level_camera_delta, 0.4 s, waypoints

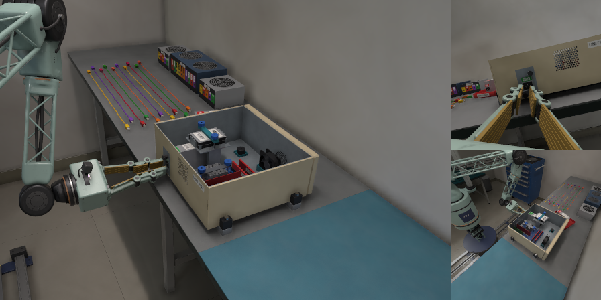R -179 667 974, 87 0 49, 46 35 -82, 19. Base. Camera 1512, 2 52 85, 100 -5 0

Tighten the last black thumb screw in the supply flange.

R497499506436499463500 B500500500
